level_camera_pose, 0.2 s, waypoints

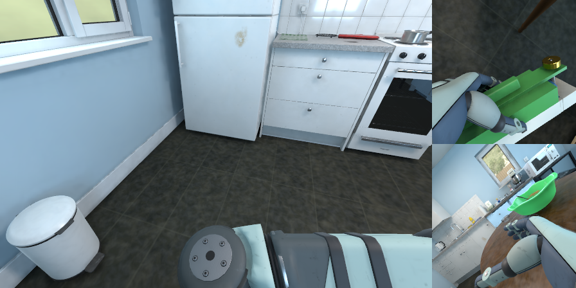R 535 179 -119, 72 -2 70, 70 1 -72, 81, tips 13 -10 103, 18 89 104, 3 89 106, -11 90 102. L 260 618 -227, -24 44 -87, -38 -86 -33, 62, tips 11 -4 106, 18 -82 106, 3 -77 106, -11 -76 103. Base. Head 86 35. Camera 1118, 0 57 82, 100 0 0
R634545220572498570570501428081t500500500i500500500m500500500r500500500 L565654193476544413462414467062t500500500i500500500m500500500r500500500 B500500500 E500500

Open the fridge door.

R634545220572498570570501428080 L565654194476543413462413467047t501468495i500515502m501517498r501508500 B506550540
